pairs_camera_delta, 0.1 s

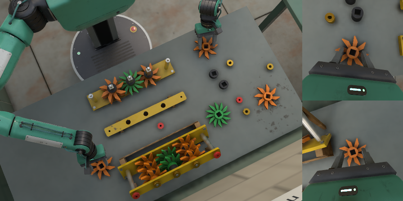R -229 285 1272, 17 61 78, -94 34 -6, 57. L 268 -269 1399, 10 63 77, -98 20 -4, 57. Base. Camera 1367, 1 -17 -99

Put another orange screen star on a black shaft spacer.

R: position x=+0 y=+0 z=+0 | L: position x=+0 y=+1 z=+6 | base forward=+0 left=+0 turn_left=+0.0
